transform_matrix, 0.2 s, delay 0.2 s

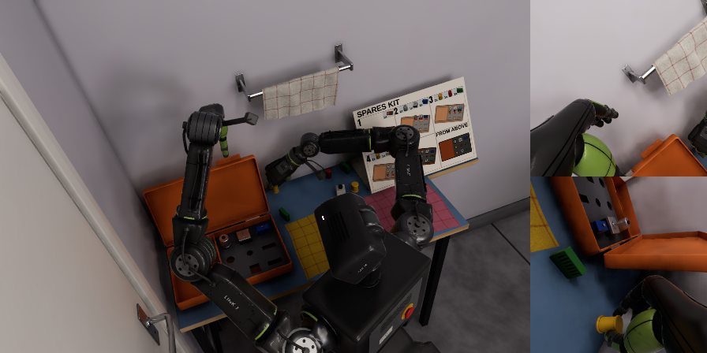R 560 -176 62, 47 0 -88, 13 99 6, 8, tips 15 30 124, 16 61 125, 7 45 63, -10 43 55, -22 42 50. L 481 14 470, 28 -20 -94, -77 54 -34, 96, tips 15 12 123, 21 -106 124, 4 -106 125, -13 -107 122, -28 -104 102. Base. Camera -311 444 1152, 60 -40 -69, -67 -73 -15
right matrix: -0.872 0.125 0.472 0.560 0.140 0.990 -0.005 -0.176 -0.468 0.062 -0.881 0.062; gripper: 0.008; thumb: 0.015 0.030 0.124; index: 0.016 0.061 0.125; middle: 0.007 0.045 0.063; ring: -0.010 0.043 0.055; little: -0.022 0.042 0.050
left matrix: -0.570 -0.773 0.276 0.481 -0.821 0.536 -0.195 0.014 0.003 -0.338 -0.941 0.470; gripper: 0.096; thumb: 0.015 0.012 0.123; index: 0.021 -0.106 0.124; middle: 0.004 -0.106 0.125; ring: -0.013 -0.107 0.122; little: -0.028 -0.104 0.102
base: 0.000 0.000 0.000

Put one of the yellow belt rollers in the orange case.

right matrix: -0.831 0.315 0.458 0.486 0.306 0.947 -0.096 -0.175 -0.464 0.061 -0.884 0.090; gripper: 0.000; thumb: 0.016 0.040 0.121; index: 0.017 0.051 0.122; ring: -0.011 0.044 0.055
left matrix: -0.570 -0.774 0.277 0.481 -0.822 0.536 -0.195 0.014 0.002 -0.338 -0.941 0.470
